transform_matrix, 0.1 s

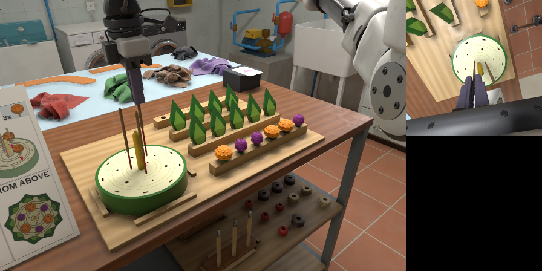R 671 163 1060, 0 -2 -100, -99 13 0, 5. Base. Camera 153 367 1273, 71 -50 -50, -59 -81 -3
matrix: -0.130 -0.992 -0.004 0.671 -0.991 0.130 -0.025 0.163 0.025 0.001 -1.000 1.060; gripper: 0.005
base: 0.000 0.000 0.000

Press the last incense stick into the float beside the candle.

matrix: -0.129 -0.992 -0.004 0.672 -0.991 0.129 -0.024 0.162 0.025 0.001 -1.000 1.056; gripper: 0.000
